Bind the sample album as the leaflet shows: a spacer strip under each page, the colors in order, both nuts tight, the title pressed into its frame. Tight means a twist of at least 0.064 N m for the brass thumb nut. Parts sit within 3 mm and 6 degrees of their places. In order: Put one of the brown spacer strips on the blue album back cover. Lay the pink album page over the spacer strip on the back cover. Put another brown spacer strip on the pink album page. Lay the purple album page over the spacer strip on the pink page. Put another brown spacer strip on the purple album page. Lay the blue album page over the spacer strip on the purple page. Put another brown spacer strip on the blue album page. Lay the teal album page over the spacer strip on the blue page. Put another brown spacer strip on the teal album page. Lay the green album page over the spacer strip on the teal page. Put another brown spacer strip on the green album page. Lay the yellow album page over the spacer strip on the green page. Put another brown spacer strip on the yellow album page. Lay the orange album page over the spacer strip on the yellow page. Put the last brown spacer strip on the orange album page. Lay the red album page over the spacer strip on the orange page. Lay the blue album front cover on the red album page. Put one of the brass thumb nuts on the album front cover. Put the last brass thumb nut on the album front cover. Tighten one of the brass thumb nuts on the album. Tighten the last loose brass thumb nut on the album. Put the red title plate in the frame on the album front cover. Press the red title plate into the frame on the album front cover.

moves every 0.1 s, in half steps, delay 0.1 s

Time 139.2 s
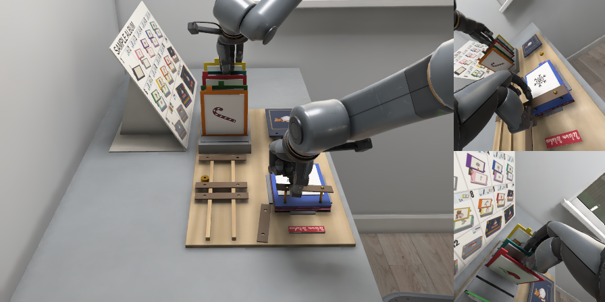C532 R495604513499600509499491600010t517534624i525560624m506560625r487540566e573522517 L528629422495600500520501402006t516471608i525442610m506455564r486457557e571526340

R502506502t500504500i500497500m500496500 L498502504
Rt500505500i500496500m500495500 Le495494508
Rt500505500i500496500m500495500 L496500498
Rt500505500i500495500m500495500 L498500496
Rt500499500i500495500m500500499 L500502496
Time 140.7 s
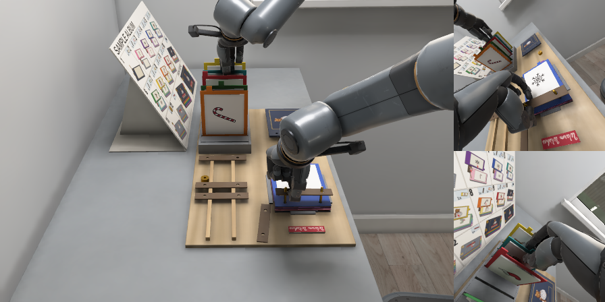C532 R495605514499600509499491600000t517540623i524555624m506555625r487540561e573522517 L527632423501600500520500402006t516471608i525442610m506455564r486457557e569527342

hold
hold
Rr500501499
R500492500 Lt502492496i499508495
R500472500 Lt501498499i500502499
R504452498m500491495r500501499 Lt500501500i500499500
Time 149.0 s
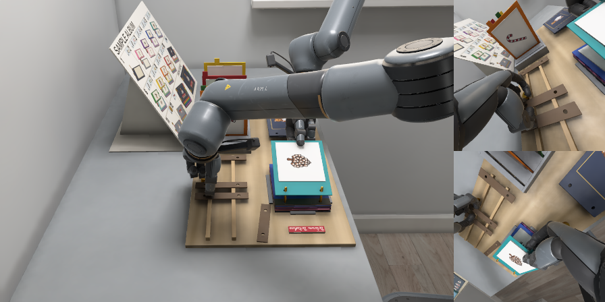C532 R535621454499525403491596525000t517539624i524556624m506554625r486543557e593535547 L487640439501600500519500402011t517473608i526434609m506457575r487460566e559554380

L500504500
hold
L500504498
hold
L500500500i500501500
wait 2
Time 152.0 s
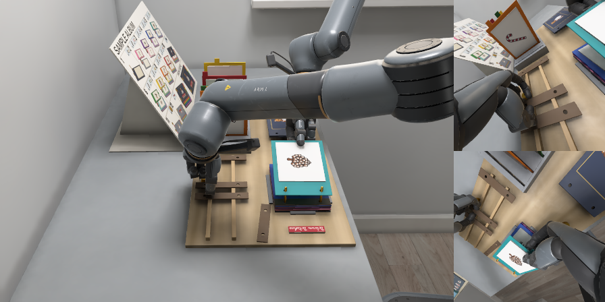C532 R535621454499525403491596525000t517539624i524556624m506554625r486543557e593535547 L487641439501600500519500402006t518471607i525440609m506457574r487460566e559554380

Lt500495499i500504499m500500497r500500497
Lm500500497r500500497
Lm500500497
R500502500 L500500500t500494498i499506497m500500497r500500497
R500510500 L500496500t501490496i499509495m500500497r500500497
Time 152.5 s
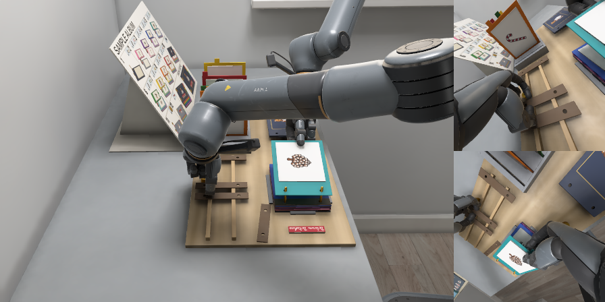C532 R535621454499525403491596525000t517539624i524556624m506554625r486543557e593535547 L487640439501600500519500402005t518470608i525440609m506456569r487460561e559554380

R500518500 L500492500t501489495i499511494m500500497
R500520500 L500484500t501488495m500500497r500499498
R502518498t501511496i500494497m500495497 L500474500m500500497
R502510498t500502499i500498499m500499499 L500458500m500499498r500499499
R502502500t500499500i500501500m500501500 L506444499t502488495r500499499
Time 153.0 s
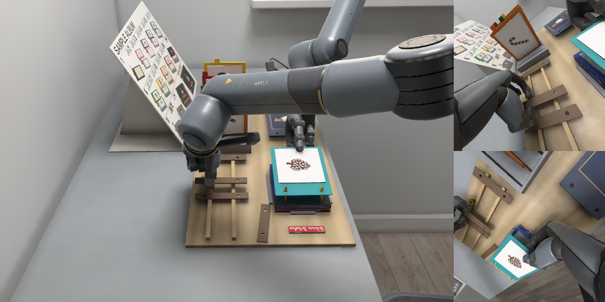C532 R535625454499525403491596525000t517540624i524557624m506555624r486543557e592537546 L486636439501600500519500402005t517470608i525440609m506456565r487459558e559552377

Rt500498500i500501500m500501500 L523438490
R500498502t500498500i500502500m500502500 L546446482e505442426
R500498504t500498500i500502500m500502500 L571470473m500499499r500499499e514440419
R501496508t500493500i501506500m500506500r500499502 L590490469
R502494518t500494500r500498506 L598500468
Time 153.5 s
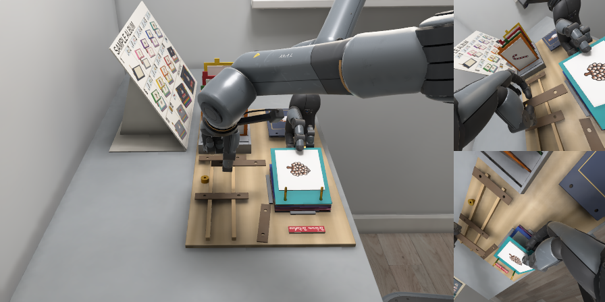C532 R535625455499525403491596525006t517536624i525559625m506558625r486543557e592537547 L498624435501600500520500402006t517470608i525440609m506455564r486458557e560539361

R501492526r500497507 L598500468
R501492530i500501500r500498506 L596500467e529456447
R501486528t500503500i500496500m500497500r500500505 L589504471
R500466520t500505499i500498500m500498499 L568512479
R496446516504500500500t500501500i500499500m500499500 L546516484
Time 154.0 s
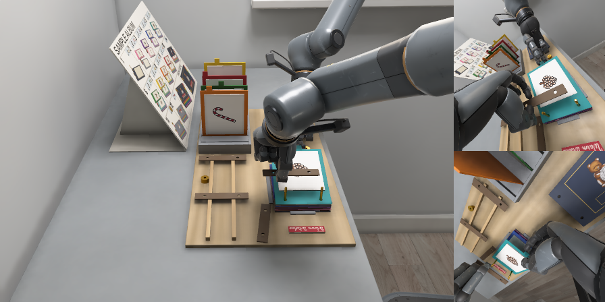C532 R535622462498525403491596525013t517532624i525562625m506561625r487540565e597536550 L523624427501600500520500402006t517470608i525440609m506455563r486457556e568527344

R492436517516500500500t500502500i500499500m500499500r500500501 L521512492500502498500
R488436519526500499500t501506498i500496499m500496499r500500499
R486450517532502497500t500499500i500499500m500499500r500499500e491444487
R484466515534502497500t500499500i500499500e484448480
R485472513536500498500r500500501e478460476
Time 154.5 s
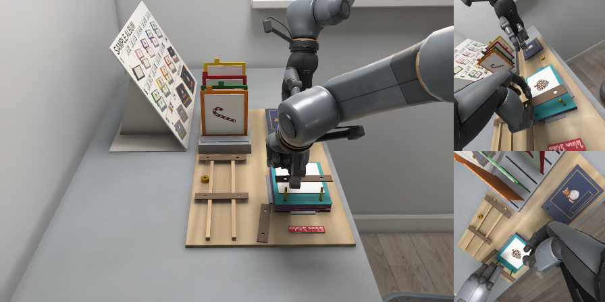C532 R533608467497544410492589544006t517536623i525560624m506558624r487540566e599524551 L527626425502600500519500402006t517470608i525440609m506455563r486457556e570526341

R484472515536502498500 L500500500
R484472515536502498500
R484472515536502498500
R482470514536502498500
R485472513536502498500
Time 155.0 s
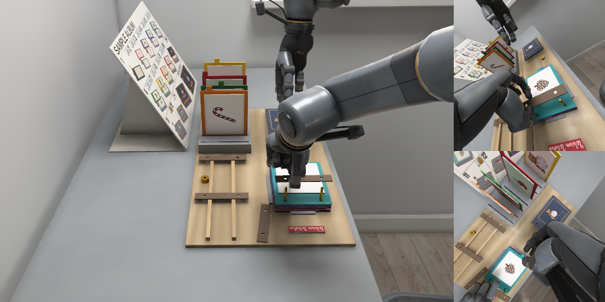C532 R528601472497572430494570572009t517534623i525560625m506559624r487540567e594514545 L527626425502600500519500402006t517470608i525440609m506455563r486457556e570526342

R485474513536502498500
R482474514536500498500
R476476516536502498500e471474453
R472478515536502498500
R464482518536502498500
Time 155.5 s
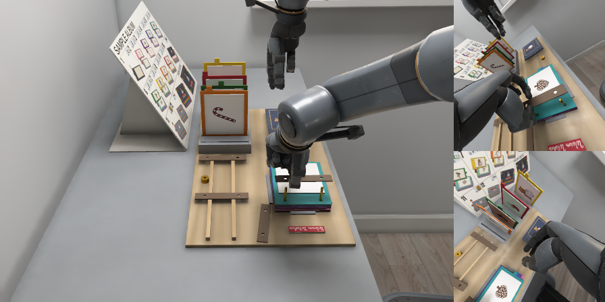C532 R523595477497591458497542591009t517534623i525560625m506559624r487540567e587508534 L527626425502600500519500402006t517470608i525440609m506455563r486457556e570526342

R456486522536502498500
R443490526536502498500
R429494529536500498500
R418500534536500500500e460524422
R418510534532502499500
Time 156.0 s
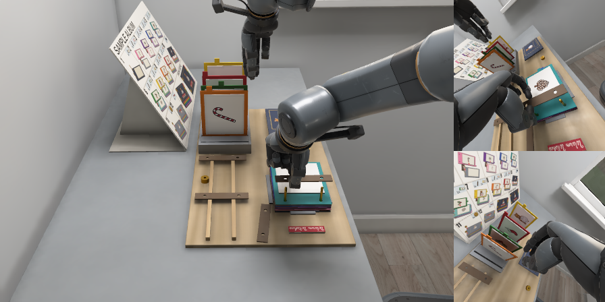C532 R507592485499600491499509600009t517534623i525560625m506559624r487540567e577508518 L527626425502600500519500402006t517470608i525440609m506455563r486457556e570526342

R437522524524502500500
R464530515514500501500
R485520509
hold
hold
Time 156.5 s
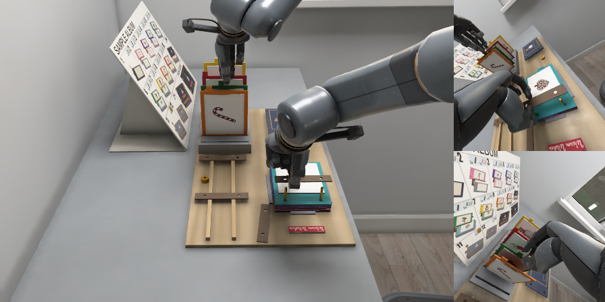C532 R495596490500600506500494600009t517534623i525560625m506559624r487540567e570517504 L527626425502600500519500402006t517470608i525440609m506455563r486457556e570526342

hold
hold
hold
hold
hold
R500502500502500500500 L502500496500500502500
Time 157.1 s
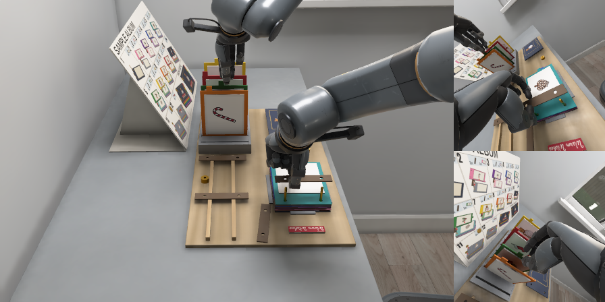C532 R496596490499600506500494600009t517534623i525560625m506559624r487540567e570517505 L527626425502600500519500402006t517470608i525440609m506455563r486457556e570526342

R500508498 L501502492500500504500
R500510498 L501504490499500506500
R500510500 L501504492499500506500
R500510500 L501504492501500506500
R500510500 L501504492501498506500
